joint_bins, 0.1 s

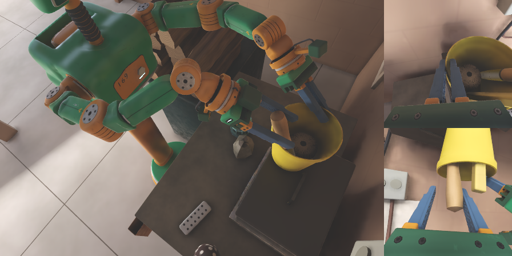R joints 108 4 -79 53 -116 62 -143, 601 15 453, 82 25 -52, -29 96 0, 50. L joints 102 20 -86 44 -100 50 21, 651 130 383, 79 -19 -58, -17 -98 10, 8. Torso joints 941. Camera 608 -222 870, -37 30 -88, 81 57 -15

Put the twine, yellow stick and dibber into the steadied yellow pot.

132 130 129 132 130 133 129 158 128 128 128 128 128 128 128 17 128
